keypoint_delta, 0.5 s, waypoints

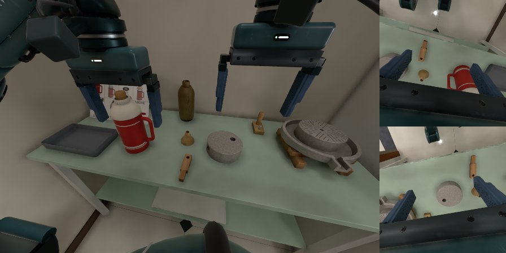R 117 111 214, 0 100 0, -99 0 16, 110. L -123 137 216, 0 100 0, -99 0 16, 110. Base. Head 9 36. Camera 1262, 0 59 80, 100 0 0

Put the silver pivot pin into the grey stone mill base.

R500500499499499501499499501 L500500499 B589494603
